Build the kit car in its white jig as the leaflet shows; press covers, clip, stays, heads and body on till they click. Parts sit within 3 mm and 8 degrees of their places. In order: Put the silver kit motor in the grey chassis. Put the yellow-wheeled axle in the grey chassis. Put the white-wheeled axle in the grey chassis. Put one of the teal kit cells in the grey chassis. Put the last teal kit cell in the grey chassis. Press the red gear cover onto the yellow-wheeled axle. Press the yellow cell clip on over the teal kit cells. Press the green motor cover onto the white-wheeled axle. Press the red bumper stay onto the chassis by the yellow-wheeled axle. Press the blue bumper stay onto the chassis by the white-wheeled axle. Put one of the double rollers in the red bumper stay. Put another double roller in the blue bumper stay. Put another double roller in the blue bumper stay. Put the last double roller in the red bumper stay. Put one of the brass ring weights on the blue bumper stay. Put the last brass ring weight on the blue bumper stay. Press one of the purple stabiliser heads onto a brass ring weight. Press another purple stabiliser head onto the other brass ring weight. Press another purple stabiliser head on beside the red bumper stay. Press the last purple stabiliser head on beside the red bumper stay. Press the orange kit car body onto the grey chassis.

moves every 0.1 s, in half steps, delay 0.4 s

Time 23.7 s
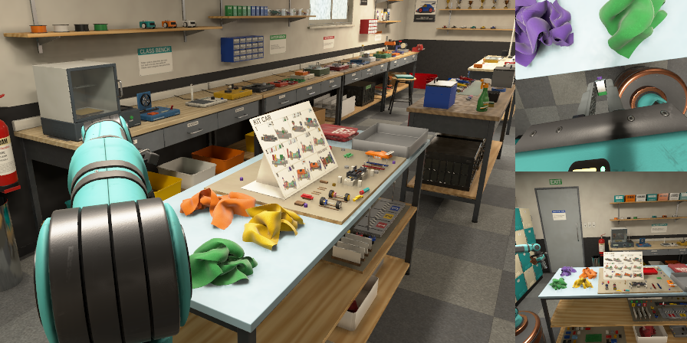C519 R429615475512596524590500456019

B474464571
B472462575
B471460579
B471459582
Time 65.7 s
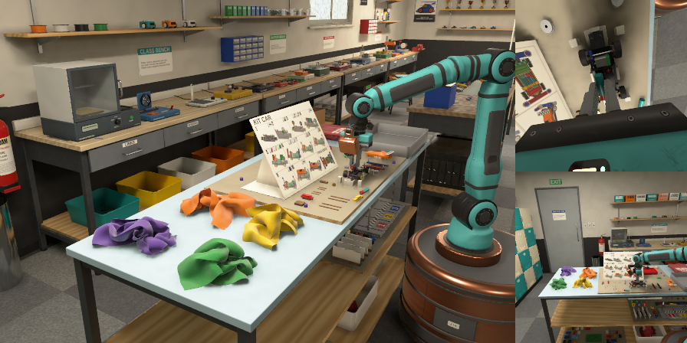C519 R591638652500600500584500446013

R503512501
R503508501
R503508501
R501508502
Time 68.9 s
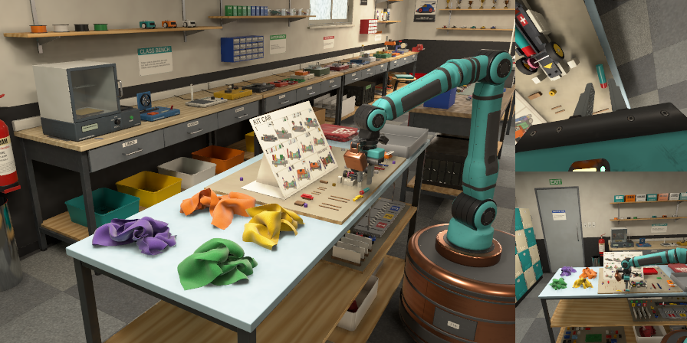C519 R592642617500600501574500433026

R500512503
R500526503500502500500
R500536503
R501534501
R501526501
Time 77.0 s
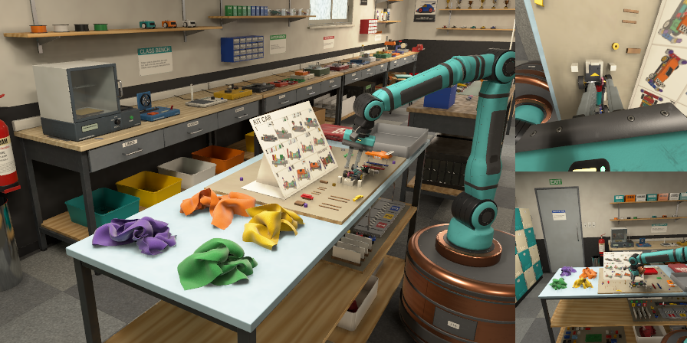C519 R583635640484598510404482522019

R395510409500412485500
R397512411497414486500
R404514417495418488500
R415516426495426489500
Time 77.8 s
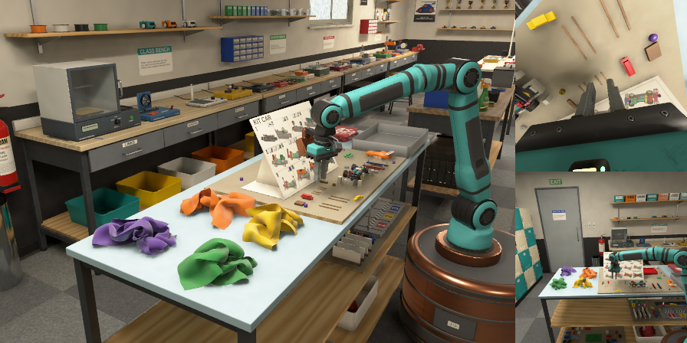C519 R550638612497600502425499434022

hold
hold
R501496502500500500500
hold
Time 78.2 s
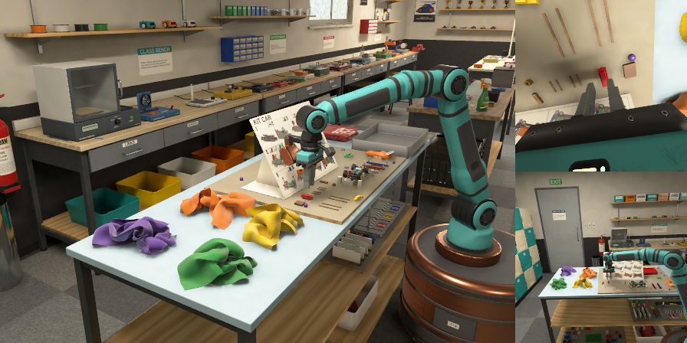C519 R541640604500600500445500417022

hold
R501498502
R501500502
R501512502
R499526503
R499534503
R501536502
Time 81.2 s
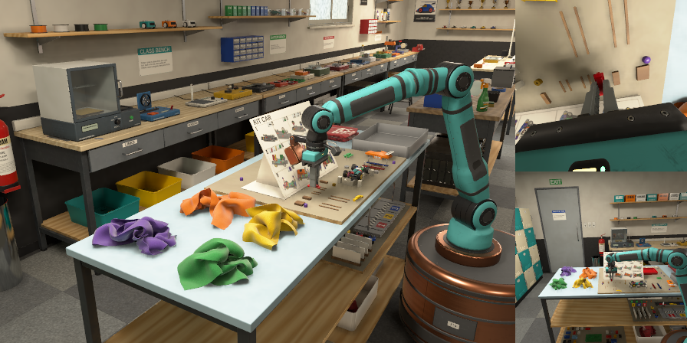C519 R548640610500600500446500416009

R607484591
R601488585
R592492574
R572498558
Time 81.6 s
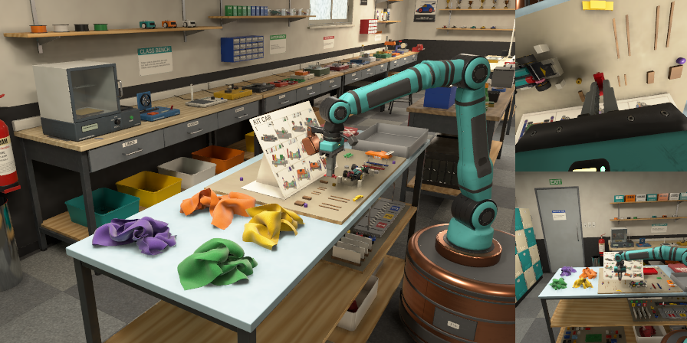C519 R565636624499600500446500416009

R553502542
R532506525
hold
R507502507
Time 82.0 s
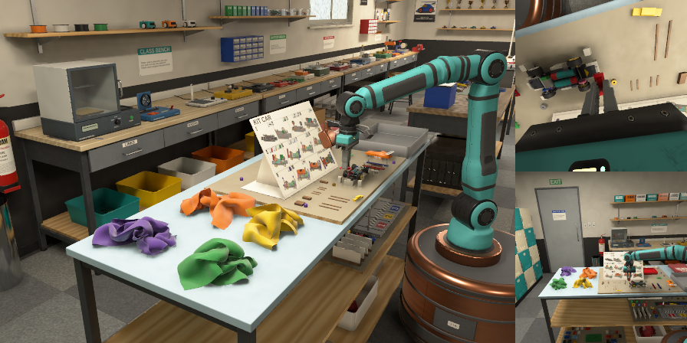C519 R581634637499600500446500416009

hold
hold
hold
hold
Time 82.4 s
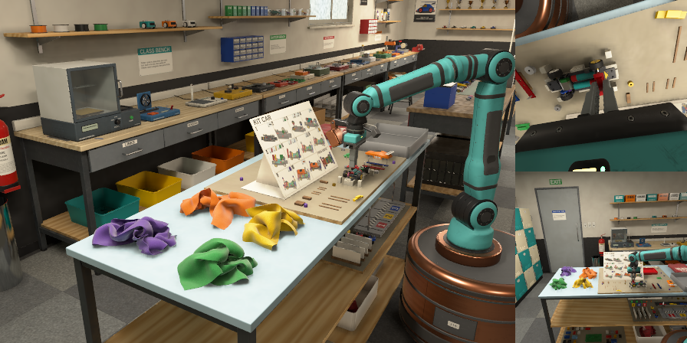C519 R587635643500600500446500416009

R502506499
R502516499503498501500
R500520500
R501518502
R501516502500500500500
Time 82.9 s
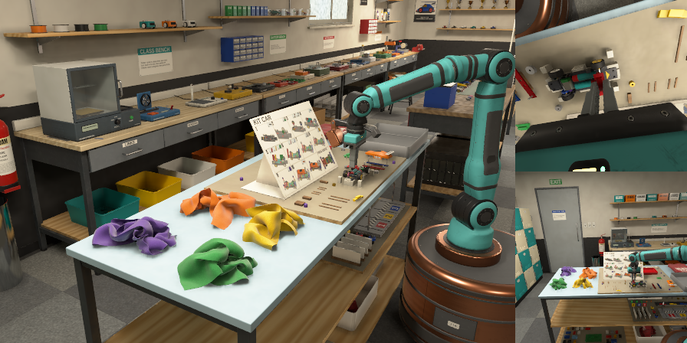C519 R587635643500600500446500416009

R503514501
R503516501
R503516501
R501516502
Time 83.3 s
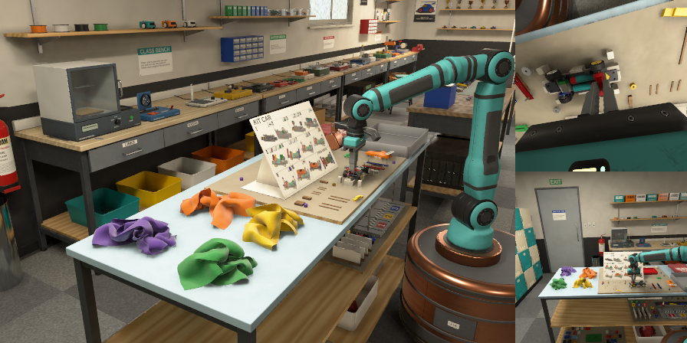C519 R587638643500600502447501415009

R501516502
R501518502
hold
R501510502
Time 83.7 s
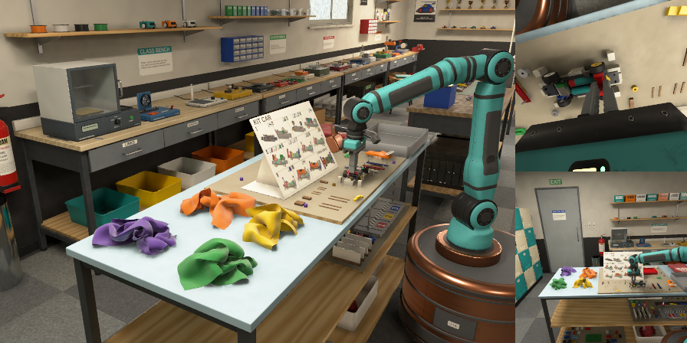C519 R587641643500600501447501415009

R501502502
R501496502
R501492502
R501490502
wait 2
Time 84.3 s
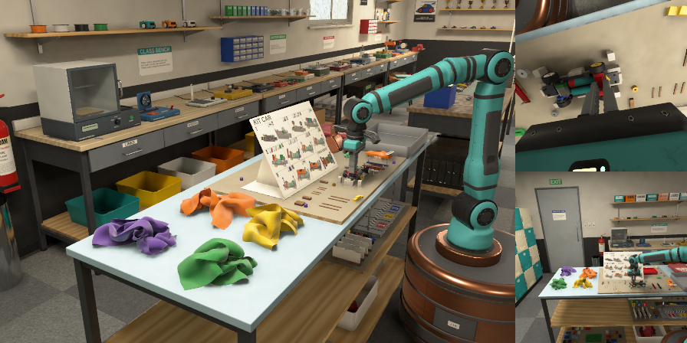C519 R587641643500600501447501415009

hold
hold
R502500499
R502504499
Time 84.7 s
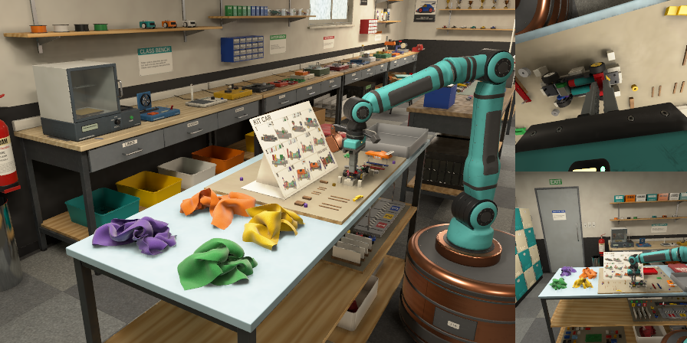C519 R587640643500600501447501415009

hold
R501502502500500500510
R501500502500500500508
hold
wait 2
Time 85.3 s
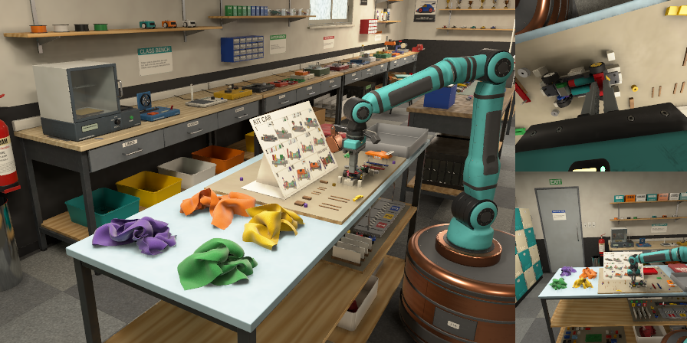C519 R587641643500600501447501415009

hold
R503486501
R502474496
R499466472500506500500
R497466443500510500500
R493478407498516501500
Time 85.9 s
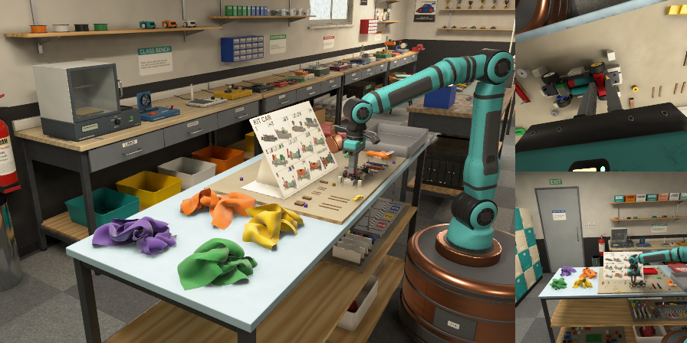C519 R587641643500600501447501415017

R494492382498520501519
R491504368498524501500
R491512363497524500500
R492518369497524500500
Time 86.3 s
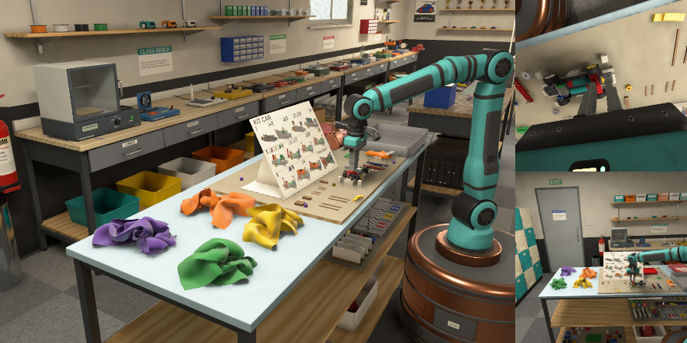C519 R587637638500600501444501417017

R494522380497520500500
R495520408497516500500
R499518435497512500500
R500512463
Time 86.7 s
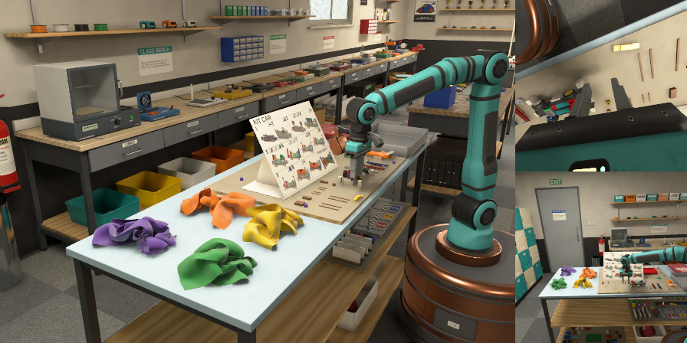C519 R585637618500600501435501424036

R501508482
hold
hold
hold
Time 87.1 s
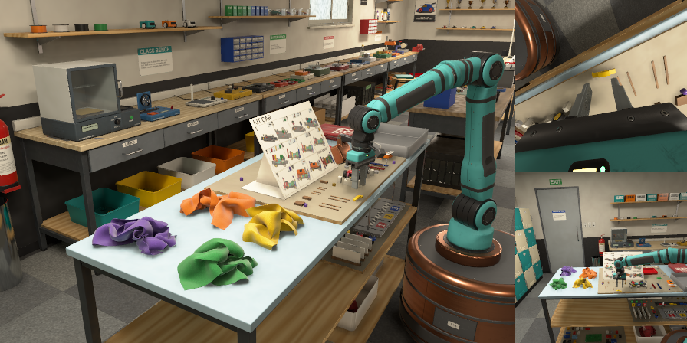C519 R584641603500600500428500430036

R501512501
R500526503
R500536503
R503536503
R501528501
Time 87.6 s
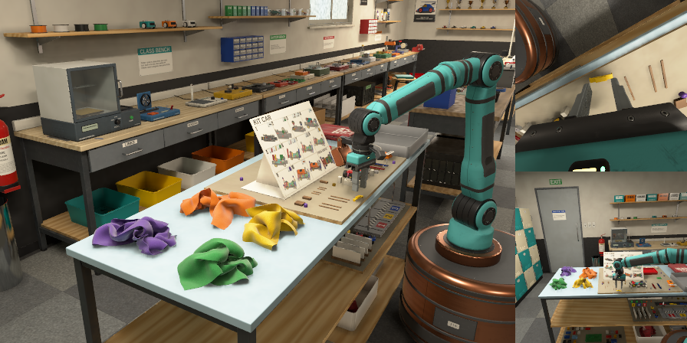C519 R584642602500600500428500431036

R501518501
R501510501
hold
hold
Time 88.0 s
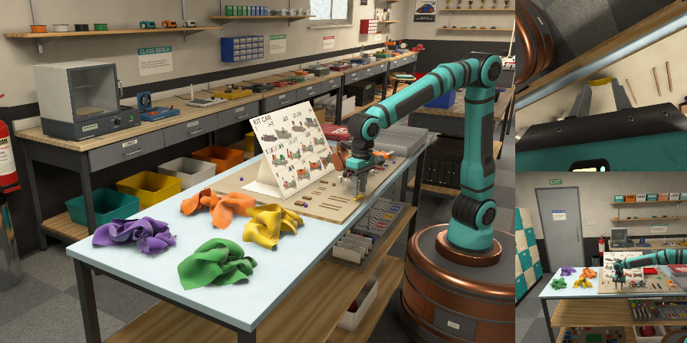C519 R584647602500600500428500431036

hold
hold
R501496501500500500464
hold
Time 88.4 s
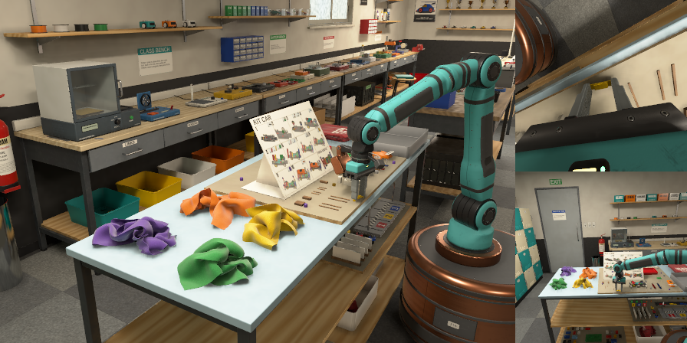C519 R584649602500600500428500431036

hold
hold
hold
hold
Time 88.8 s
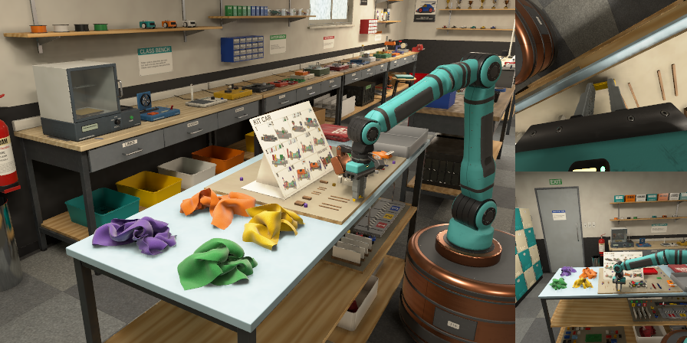C519 R584649602500600500428500431023

R501486501
R502472504500502500500
R503452520500516500500
R507438542500534500500
R512436573500558500500
R515442598500580500500
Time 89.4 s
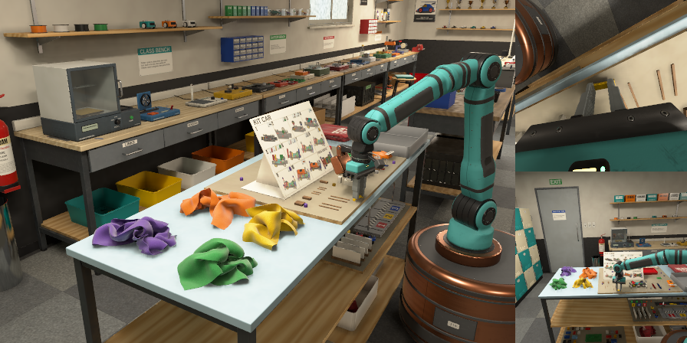C519 R584649602500600500428500431023

R516456616500594500500
R517464623502602501500
R518474627503604499500
R520480628502604499500
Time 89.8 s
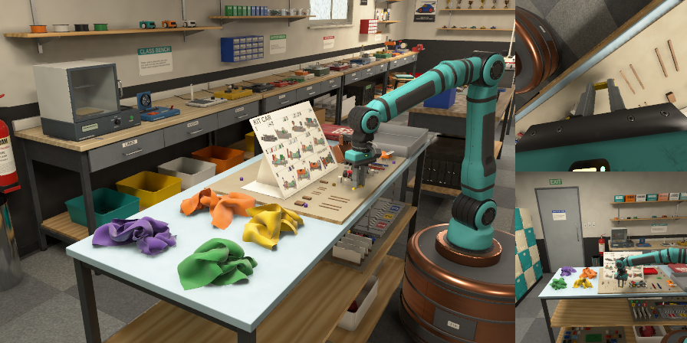C519 R585640609500600500415500447023

R518486622502600500500
R516492611502592500500
R513502589502574500500
R511508564500552500500
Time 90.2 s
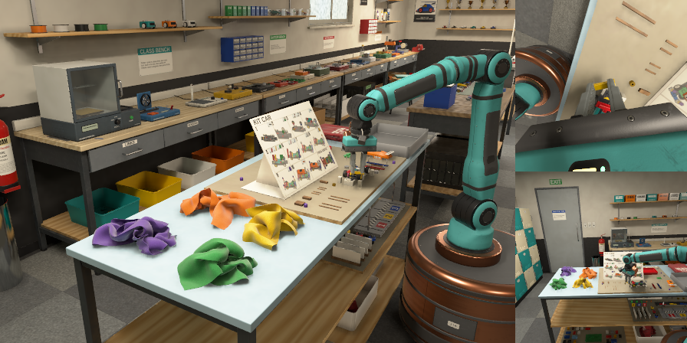C519 R588635627500600500400500499023

R506510537500530500500
R505508518500516500500
R502504508
hold
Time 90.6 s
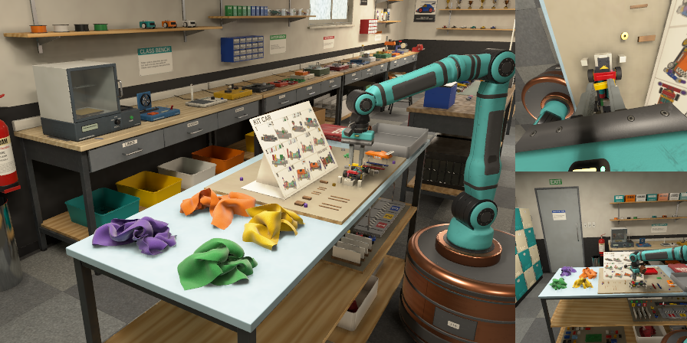C519 R590634644500600500411500545023

hold
hold
R502508499502500499500
R502516499
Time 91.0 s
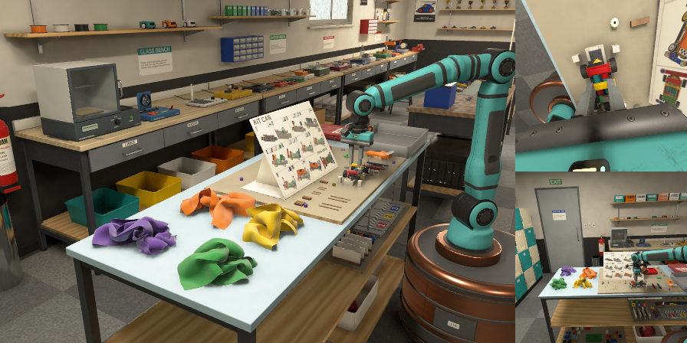C519 R590635647500600500416500554023

R502522499501498497500
R503520501
R503518501
R503516501500500500500
R501514502
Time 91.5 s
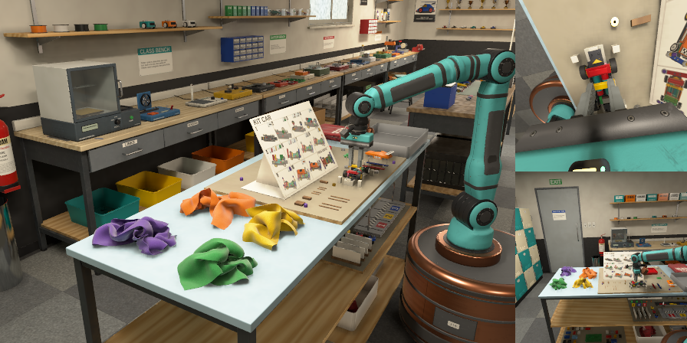C519 R590637647500600501416500554023

R501514502
R500514500
R500518500
hold
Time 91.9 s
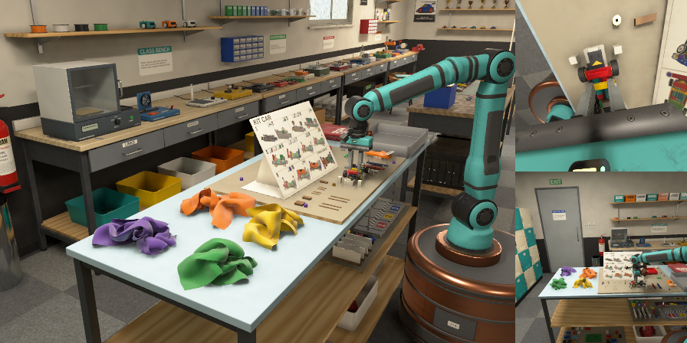C519 R590640647501600500415501553023

hold
R501510502
R503502501
R503496501
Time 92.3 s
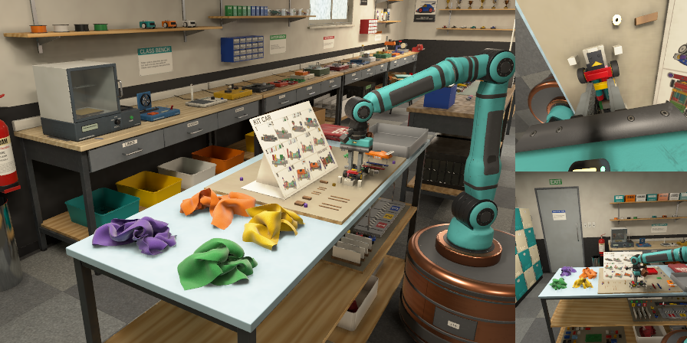C519 R590641647501600500415501553023

R503492501
R503490501
hold
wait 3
R500500500
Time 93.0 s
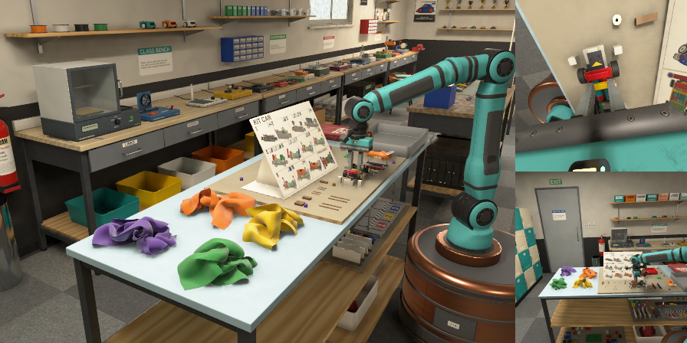C519 R590641647501600500415501553023

R500504500
hold
R501502502500500500510
R501500502500500500508
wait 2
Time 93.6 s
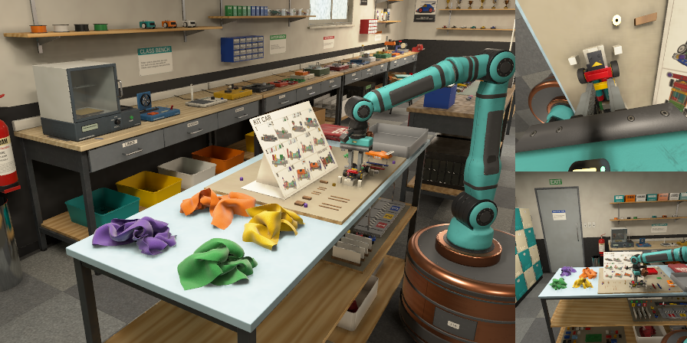C519 R590641647501600500415501553023

hold
hold
R503486501
R503474505
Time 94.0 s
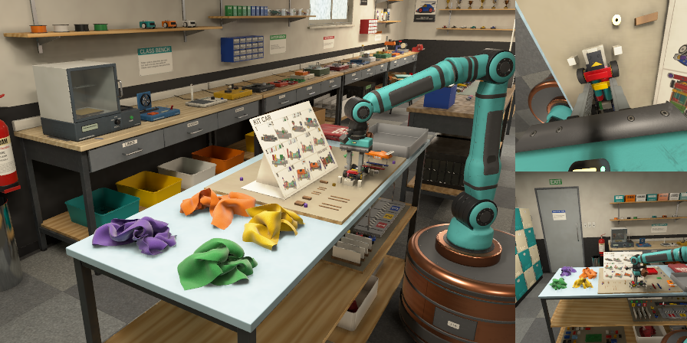C519 R590641647501600500415501553031

R505462527
R508458558500502500500
R515466595
R517478621501502502491
R520490639501502502500
R522498645501504502500
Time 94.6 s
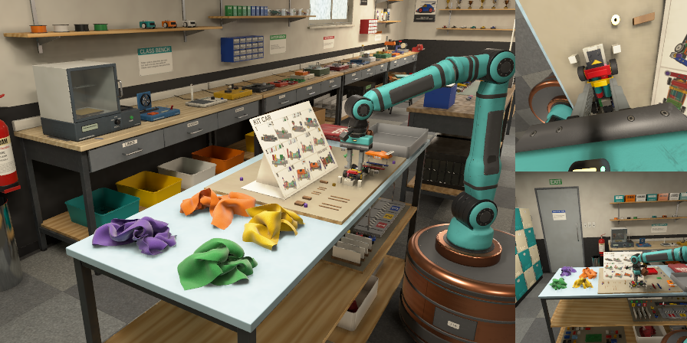C519 R590638648501600500415501553031

R521504648
R520506649
R521506649501504502500
R521508649
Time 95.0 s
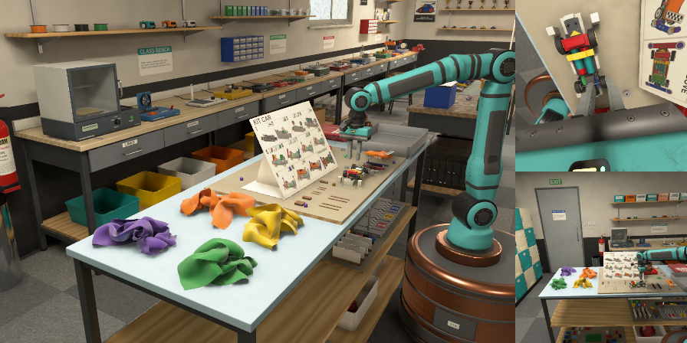C519 R592634665501600500416501554022

R522512649
R521516645
R518518637503502501500
R517520624503504501500
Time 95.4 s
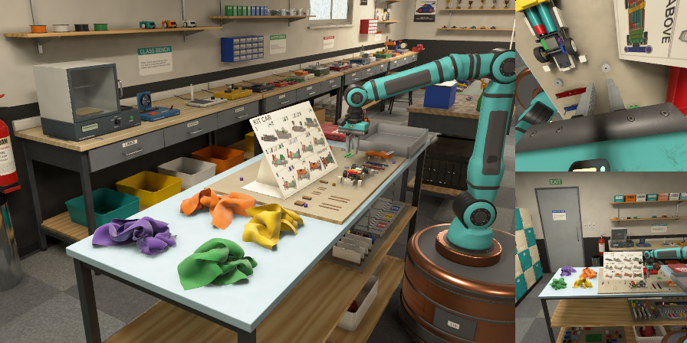C519 R595635688501600500417501555022

R514520599
R512518570
R509514540
R505508518
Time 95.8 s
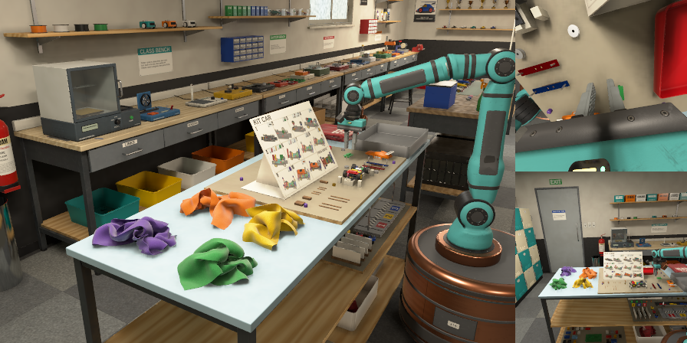C519 R598638711500600499417500556022

R503504508500500500500
hold
hold
hold
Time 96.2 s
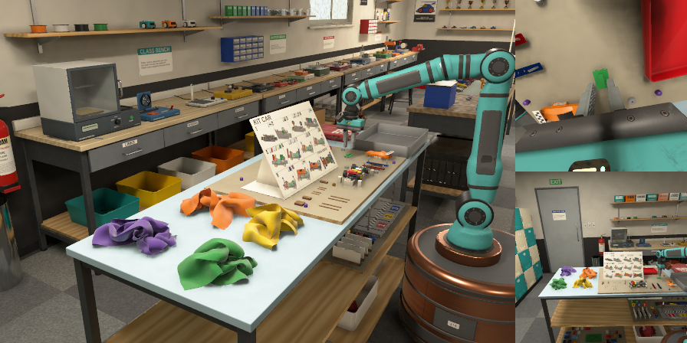C519 R600641724500600500418500558022

hold
hold
hold
R502498496
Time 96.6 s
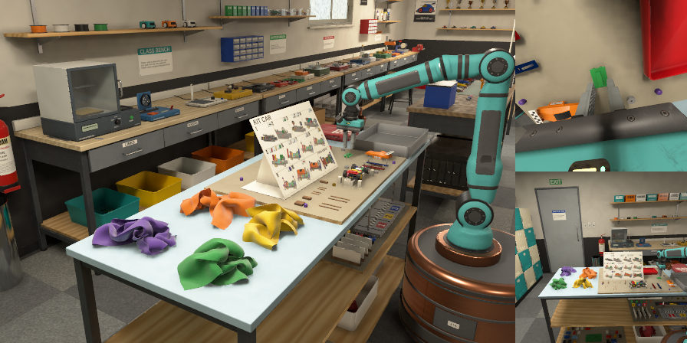C519 R600642725500600500418500558022

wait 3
R503512498
R505526497
R505536497
R505536497
R503528498
R503518498
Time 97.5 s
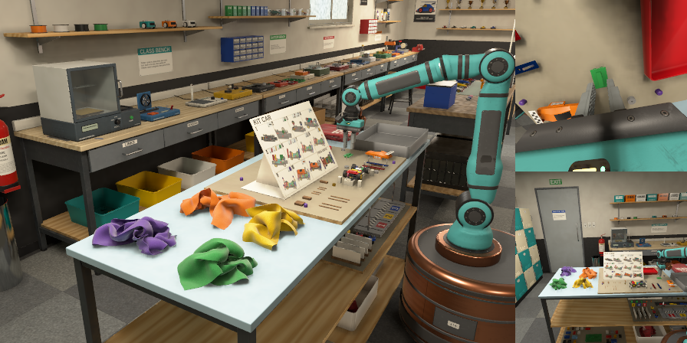C519 R600642725500600500418500558022

R502510499
hold
hold
hold
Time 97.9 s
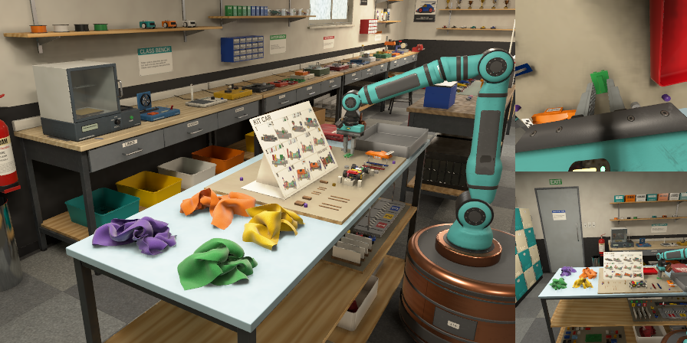C519 R600648724500600500418500558022

hold
R502496499500500500478
hold
hold
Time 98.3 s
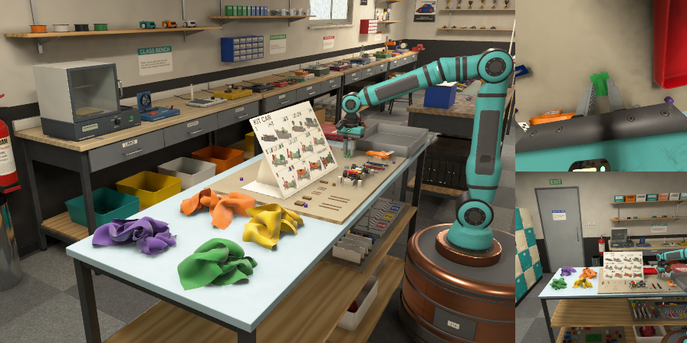C519 R600649724500600500418500558022

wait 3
R502486499
R502472496500498500500
R503454476500484500500
R500444448500464500500
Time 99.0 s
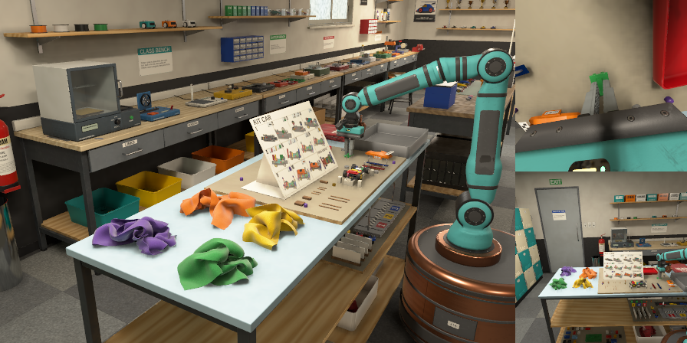C519 R600649724500600500418500558009

R499444413500438500500
R498452384500418500500
R498462365500404500500
R498470356500398500500
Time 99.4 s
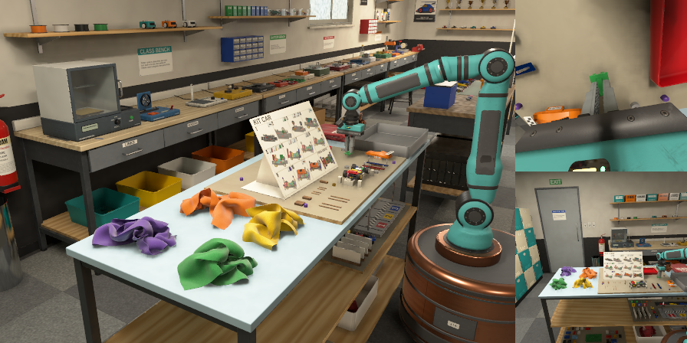C519 R600645723500600500416500554009

R497474353498396500500
R498478352498394500500
R497482351498394500500
R498484352498394500500
